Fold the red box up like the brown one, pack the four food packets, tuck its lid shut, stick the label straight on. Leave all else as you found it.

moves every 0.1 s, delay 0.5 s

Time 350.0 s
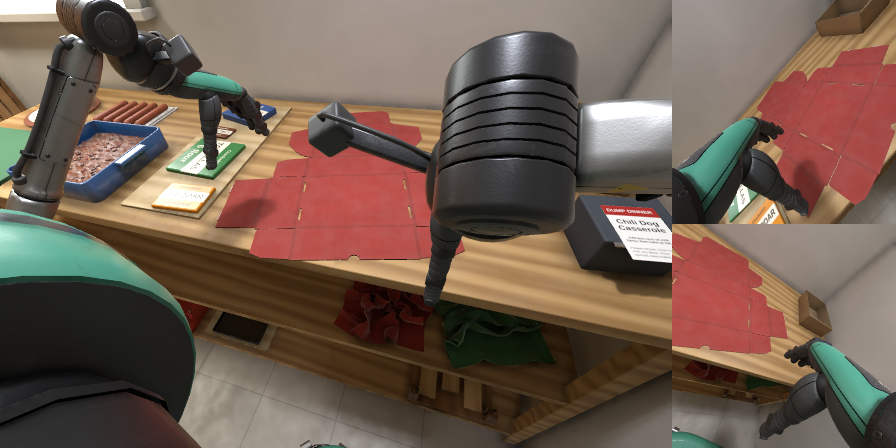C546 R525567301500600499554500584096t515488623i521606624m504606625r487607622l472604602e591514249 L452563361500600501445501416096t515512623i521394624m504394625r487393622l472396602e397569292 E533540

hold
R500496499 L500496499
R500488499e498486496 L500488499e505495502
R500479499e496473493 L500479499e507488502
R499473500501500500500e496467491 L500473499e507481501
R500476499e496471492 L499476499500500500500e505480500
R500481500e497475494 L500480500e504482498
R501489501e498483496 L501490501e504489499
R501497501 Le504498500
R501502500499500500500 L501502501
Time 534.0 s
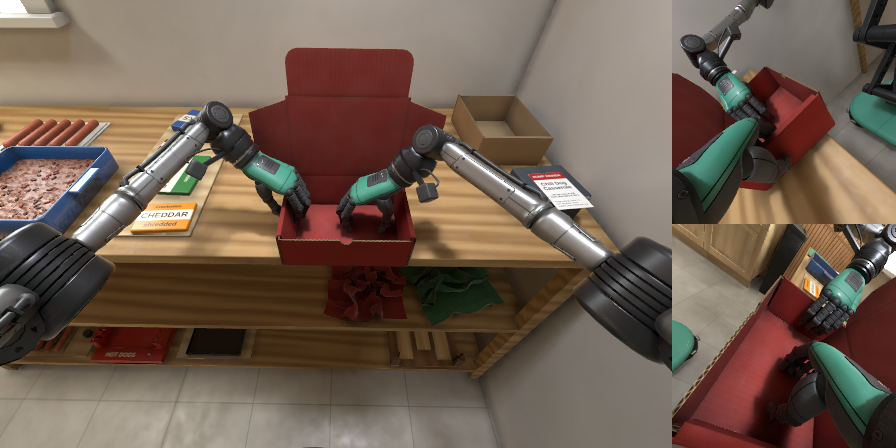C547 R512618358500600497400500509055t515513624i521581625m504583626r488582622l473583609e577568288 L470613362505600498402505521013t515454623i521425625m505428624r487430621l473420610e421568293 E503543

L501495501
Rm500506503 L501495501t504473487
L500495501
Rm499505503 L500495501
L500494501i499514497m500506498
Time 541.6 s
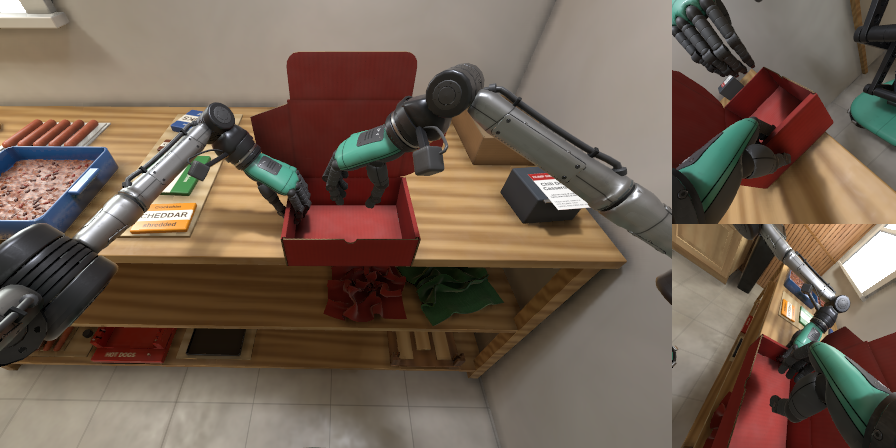C547 R510583343497600509405494530035t515522624i521572625m504572625r488572622l473575609e598560279 L470613362505600498403505522004t515449623i520429625m504432624r488435621l472420610e422568292 E503543

R523494499
hold
L499500500
R499500501
hold
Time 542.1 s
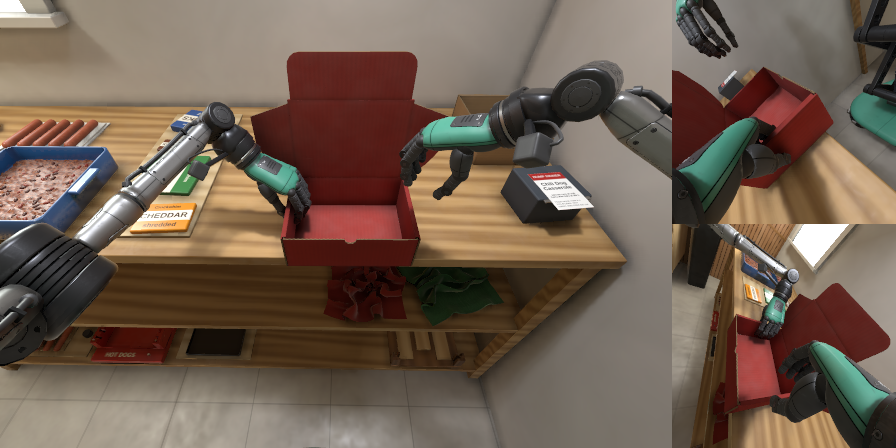C547 R537576343487599511422483560035t515522624i521572625m504572625r488572622l473575609e615555260 L470613362505600498402505522004t515449623i520429625m504432624r488435621l472420610e422568292 E503543

hold
B503500500
B509502500
B516503500
B523504500
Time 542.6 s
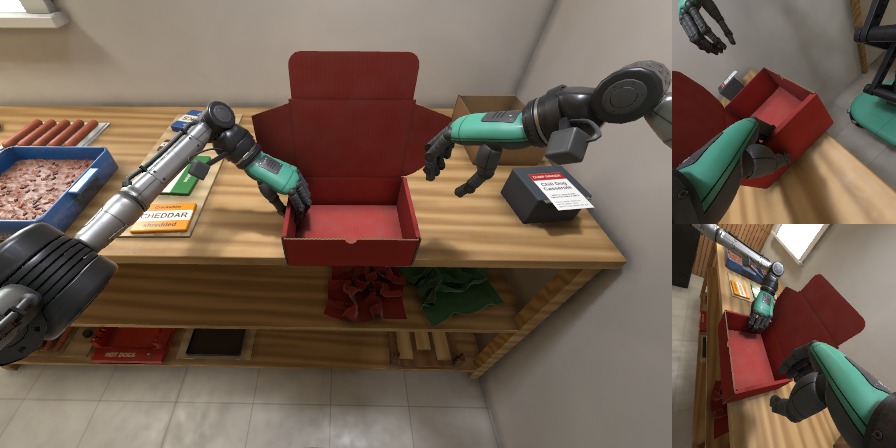C547 R541575343486598511424482562035t515522624i521572625m504572625r488572622l473575609e616554259 L470613362505600498402505522004t515449623i520429625m504432624r488435621l472420610e422568292 E503543

L499503503 B529505501
L500504502 B533506501
B536506501
B539506500
B541507501
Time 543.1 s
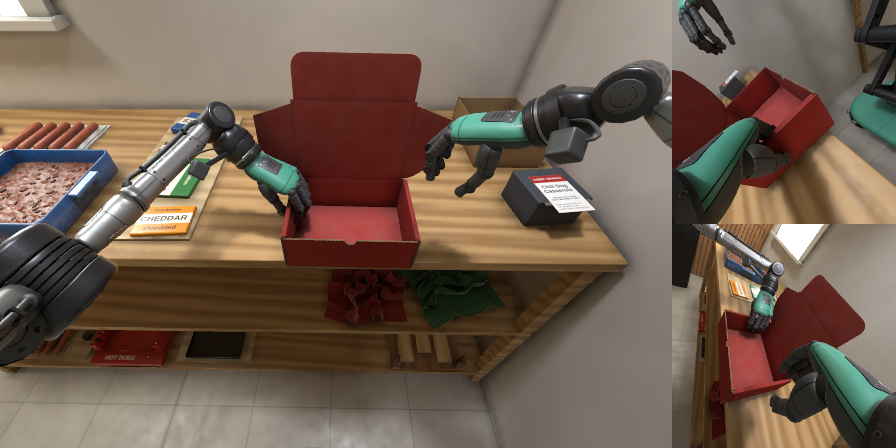C547 R541575343486598512424482562035t515522624i521572625m504572625r488572622l473575609e616554262 L470612362505600499403505522004t515449623i520429625m504432624r487435621l472420610e421568295 E503543

B541508501
B540507501
B537507500
B533506500
R500499499500501500500 B529505501
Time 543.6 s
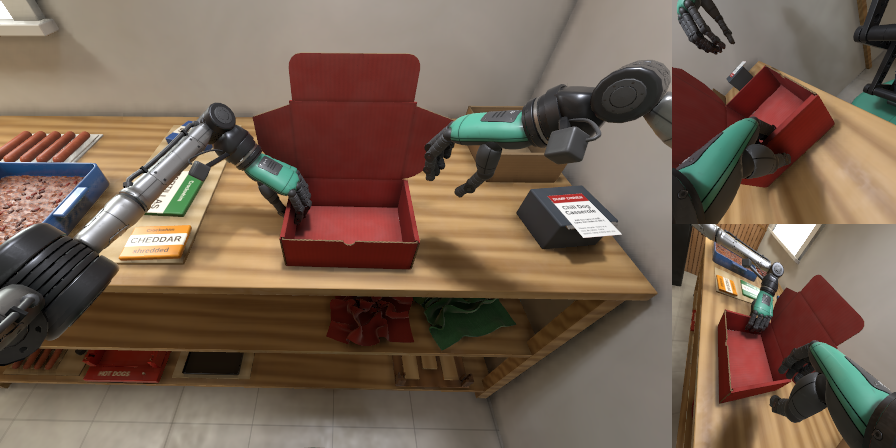C547 R541575343486598511424482562035t515522624i521572625m504572625r488572622l473575609e616554262 L470613362505600498403505522004t515449623i520429625m504432624r487435621l472420610e422568295 E503543

B524504501
L500501499 B518503501
B510502500
R500499498 Lt501478489i501515496m501511495r500504499
hold
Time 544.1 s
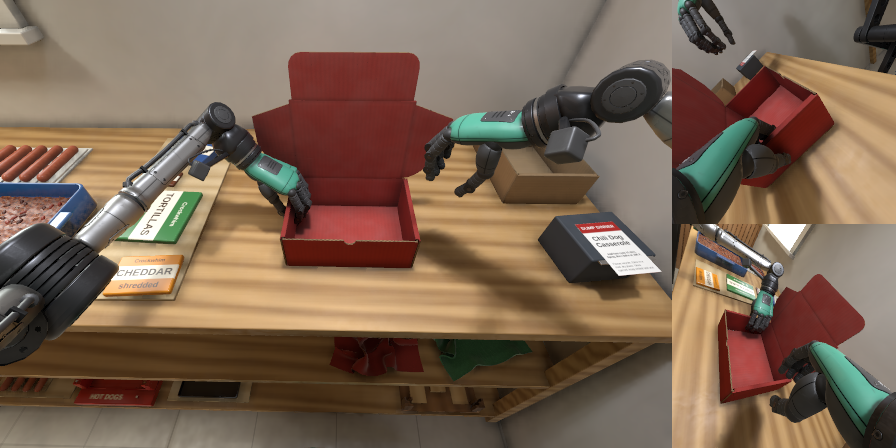C547 R541576343486598511424482562035t515522624i521572625m504572625r488572622l473575609e616554261 L471613362505600498403506522004t515449623i520429625m504432624r487435621l472420610e422568293 E503543

hold
hold
Lt500481492i500512497m500509496r500503499
Lt500483492i500511497m500508496
Lt500480491i499513497m500509496
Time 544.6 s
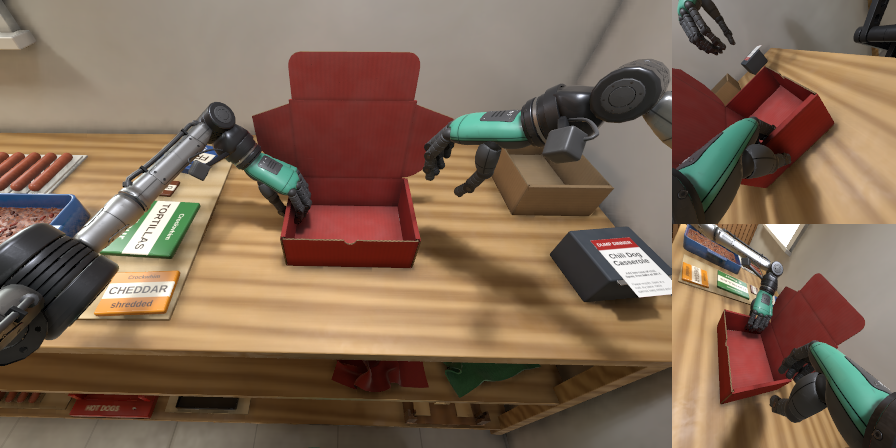C547 R541575343486598511424482563035t515522624i521572625m504572625r488572622l473575609e616554259 L471613362505600498403506522004t515449623i521429625m504432624r487435621l472420610e422568292 E503543

Lt500476488i499515496m500510495r500504499
hold
hold
L500500500t500484493i500510498m500507497r500503499
Lt500496499i500502500m500502500r500501500
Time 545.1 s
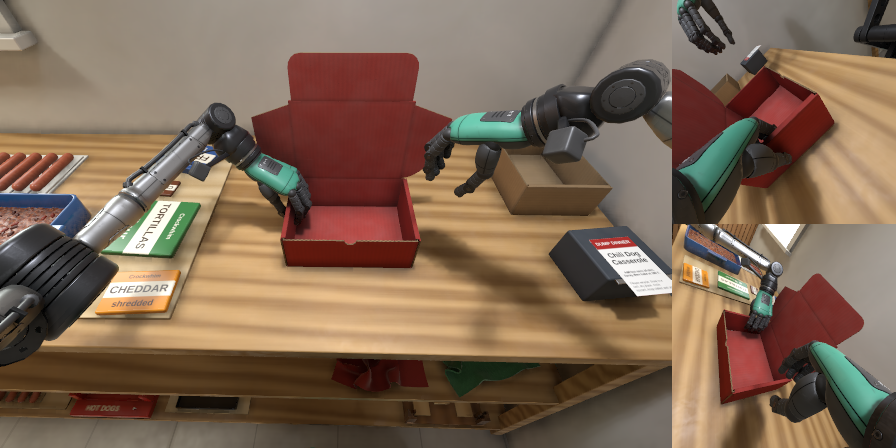C547 R541575343486598511424482563035t515522624i521572625m504572625r488572622l473575609e616554260 L471613362505600498403505522004t516449624i522429625m505432624r487435621l472420610e422568292 E503543

Lt500501500i500499500m500499500r500499500l500499500
Lt500501500i500499500m500499500r500498500l500498500
Lt500502500i500498500m500498500r500498500l500497500
Lt500502500i500498500m500498500r500497500l500497500
Lt499510499i500493500m500493500r500493500l500493500
Lt499519500i500488500m500488501r500489500l500491498
Lt499523500i500491500m500491501r500492500l501493499
Lt499519501i500497500m500496501r501497500l501497499
Li500503500m499501500r501502500l501501501
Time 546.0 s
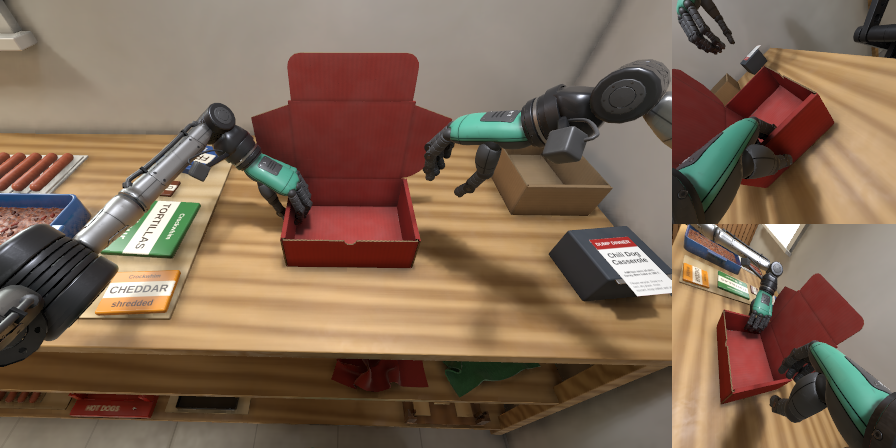C547 R541575343486598511424482563035t515522624i521572625m504572625r488572622l473575609e616554260 L470613362505600498402505522009t516452624i521426625m505429624r487433621l472417610e422568292 E503543

Li500505500m499503500r500504500l500503501
R502498501501502500500 L500495500i500505500m500504500r500504501
R506494504502509502500 L500483500i500504500m500504500
R511490507504516503500 L500470500i500504500m500505500r500501500l500502500
R513488508505520503500 L500463500i500504500m500505500l500503499
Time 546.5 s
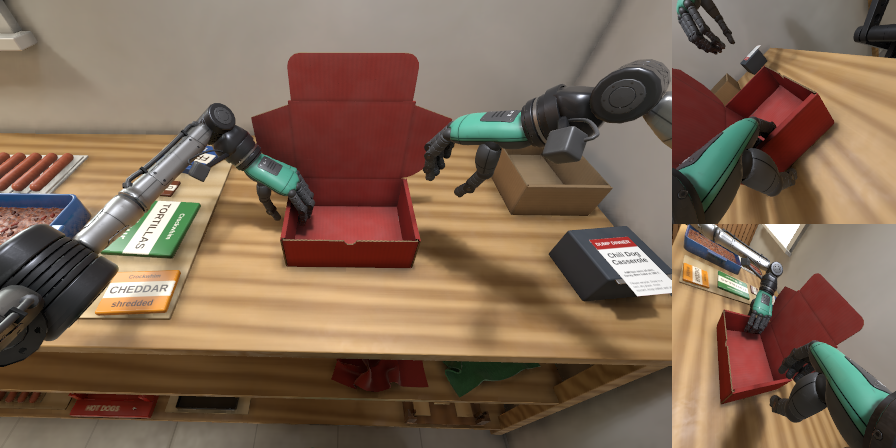C547 R541575343486598511424482563035t515522624i521572625m504572625r488572622l473575609e616554260 L470613362505600498402505522043t515475624i521416625m505419625r487423621l473408608e422568292 E503543

R512488507505520503500 L499462499500497499500i500505500m500504500l500504500
R509488507503520504500 L496464498501490498500i500505500l499503499
R507489507501520506500 L493466497502482497500l499503499
R504489507499520507500 L490470496502475495500l499503499
R502490505498519507500 L489474495503471494500l500503499
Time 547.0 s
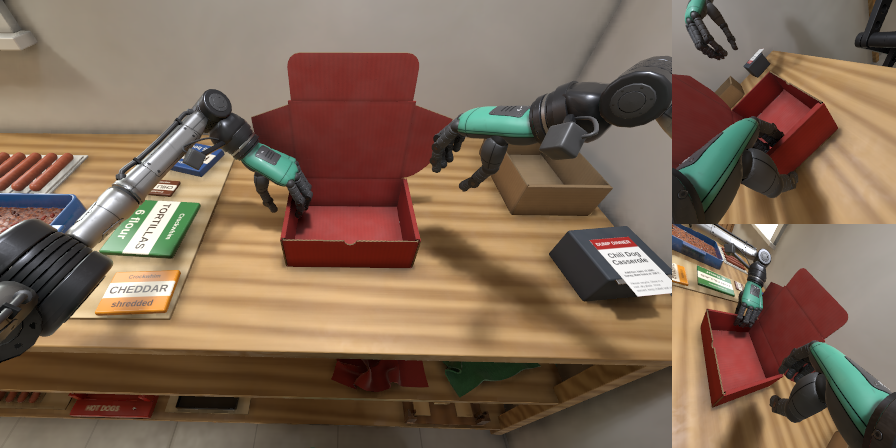C547 R544572346486597518438477575035t515522624i521572625m504572625r488572622l473575609e618552256 L470604362505600498403505522038t515478625i521424626m504426625r488428621l473416611e420566293 E503543

R499491504496518508500 L489476494503469493500l500504500
R497493503494517509500 L490477494503469493500l500504500e467506471
R494494502492516510500 L490477494503469493500
R493495501491515511500 L490477494503469494500
R492495500490514512500 L490477494503469494500
